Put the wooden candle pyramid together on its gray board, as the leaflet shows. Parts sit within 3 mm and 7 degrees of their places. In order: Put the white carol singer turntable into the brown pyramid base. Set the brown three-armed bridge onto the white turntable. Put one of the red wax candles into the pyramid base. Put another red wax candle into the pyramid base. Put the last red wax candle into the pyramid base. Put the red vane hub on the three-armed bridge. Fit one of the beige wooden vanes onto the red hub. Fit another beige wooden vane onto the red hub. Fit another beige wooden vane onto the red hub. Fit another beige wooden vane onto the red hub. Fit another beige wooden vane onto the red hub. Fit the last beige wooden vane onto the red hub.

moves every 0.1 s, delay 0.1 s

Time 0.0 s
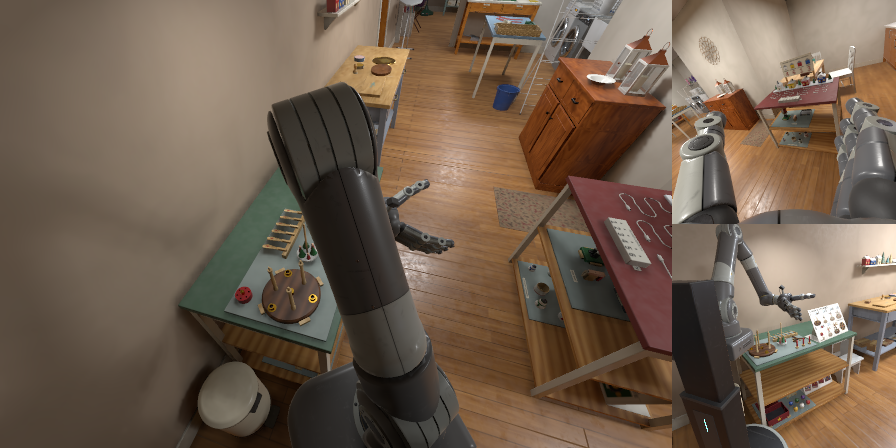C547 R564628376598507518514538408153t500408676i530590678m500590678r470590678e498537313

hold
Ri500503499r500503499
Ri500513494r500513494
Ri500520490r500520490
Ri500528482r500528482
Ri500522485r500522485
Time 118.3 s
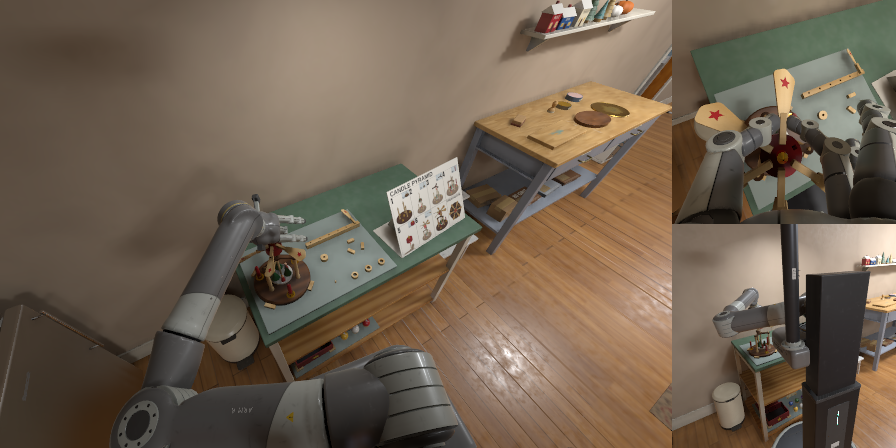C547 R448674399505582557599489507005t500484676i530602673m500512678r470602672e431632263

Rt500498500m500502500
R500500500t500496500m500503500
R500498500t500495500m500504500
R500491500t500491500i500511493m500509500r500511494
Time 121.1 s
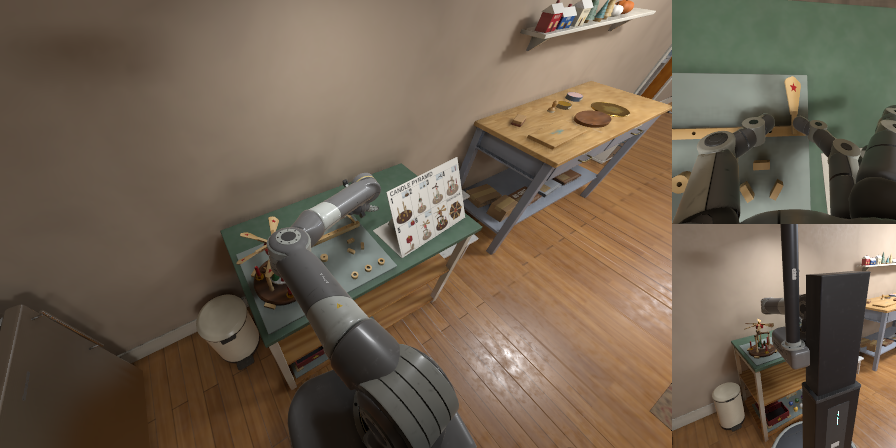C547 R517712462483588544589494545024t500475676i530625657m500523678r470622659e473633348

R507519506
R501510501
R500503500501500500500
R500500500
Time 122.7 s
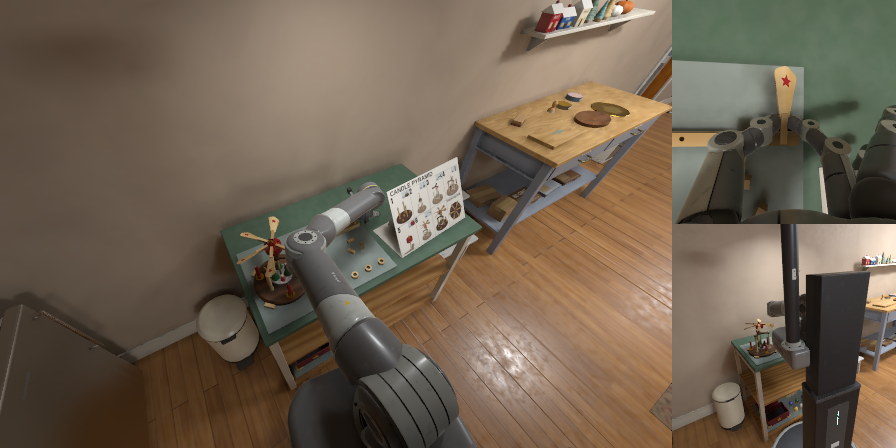C547 R520723465482588544588494547006t500484676i530625657m500513679r470621661e482639353

R500491500t500509496i500492507m500486494r500493505
R499481499t500509496i500492506r500492506e495493499
R496473494500504499500i500492506r500492505e484490493
R491468487500508499500i500492506r500492505e473485487
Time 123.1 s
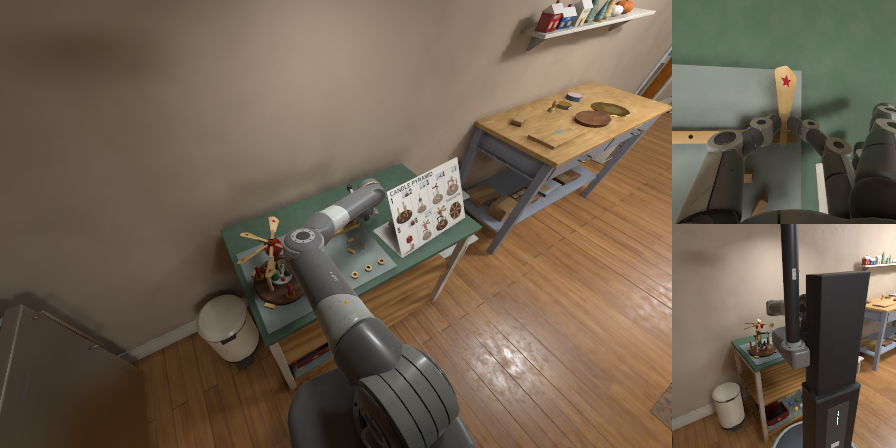C547 R520718464483588545588494547004t500485675i530615665m500512677r470613666e481638352

R486463479500512500500i500492505m500486494r500492505e463483478
R483459474500515500500i500492505r500492505e458483471
R481458472500516499500i500495503r500492505e459483468
R480458471500517499500i500494503e461483465
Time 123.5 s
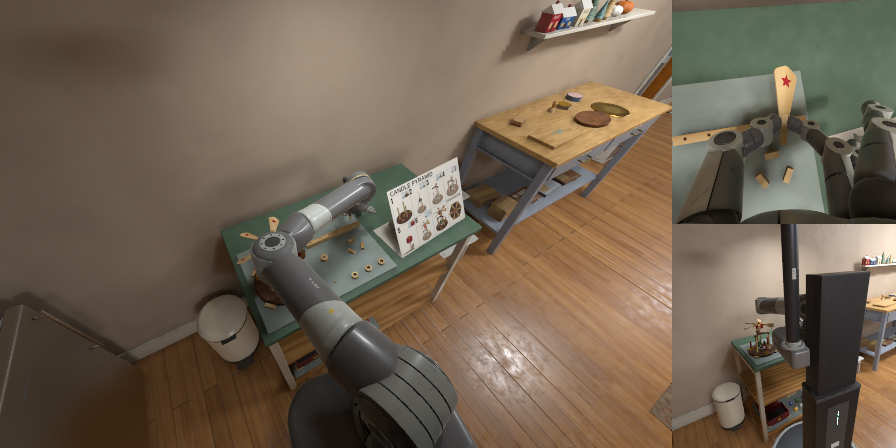C547 R514701455492587548596493528004t500485675i530606671m500513678r470604672e465631343

R481459471500518499500e465485464
R481459471500518499500e469486464
R480460470499518499500i500495502e473490464
R479461469499518500500e476492464
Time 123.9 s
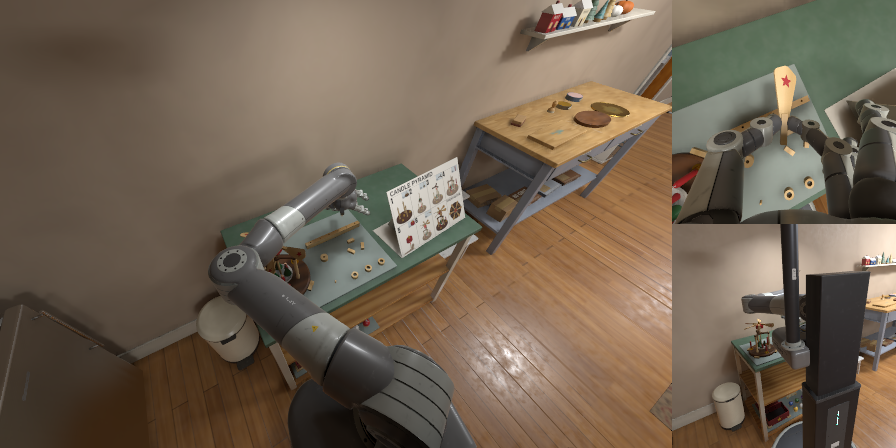C547 R506683442506587549600492501004t500485675i530601674m500513678r470599675e449624327

R478463469500518499500i500495502
R477466469500518499500
R474469469500519499500
R472476468500519499500e486506465
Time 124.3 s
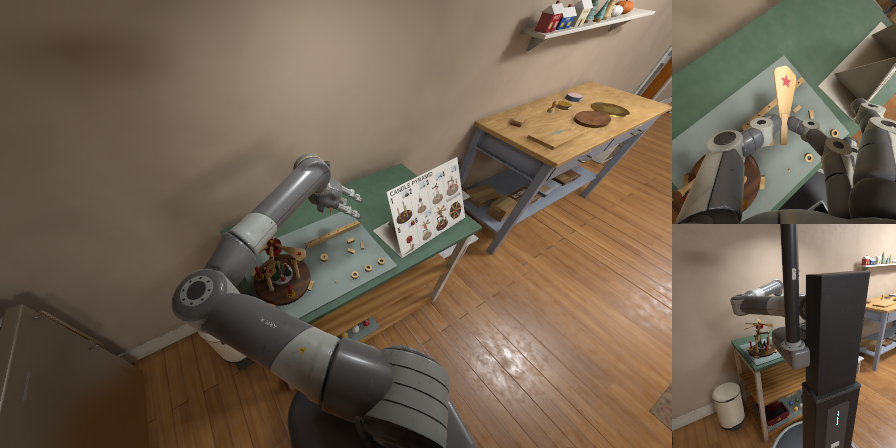C547 R496667428520586547596492474004t500486675i530596676m500513678r470599675e439621310

R467484467500519499500e489512468
R463492467500518499500e491513469
R459498467500518499500e493515470
R457502468500518499500e495513474
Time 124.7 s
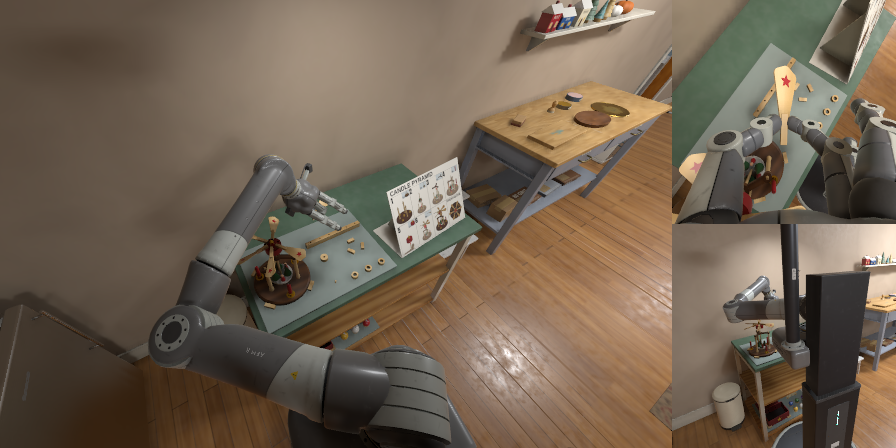C547 R481661413532586540585492448004t500486675i530595676m500513678r470599675e434626295

R457505470499518499500e497511479
R457507472499518500500e498508483
R463509476500518500500e499506490
R471510481500517499500e501507499
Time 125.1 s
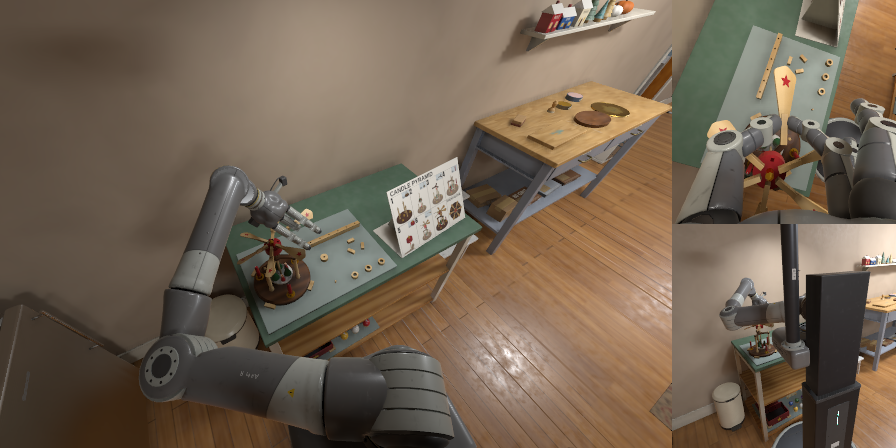C547 R463663399543585531568492427004t500486675i530595676m500513678r470599675e432631284

R483510489499512499500e501504503
R493511496499508500500
R498508500
hold
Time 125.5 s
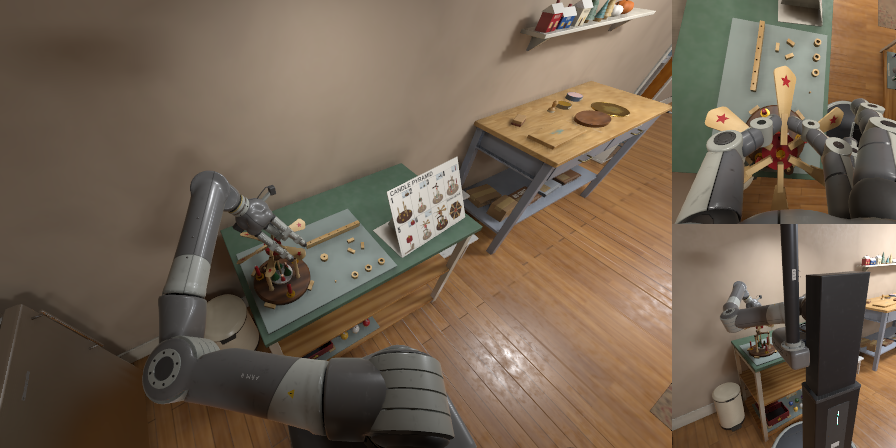C547 R456667395548585523554492416004t500486675i530595676m500513678r470599675e432634284

R500502500
hold
hold
hold
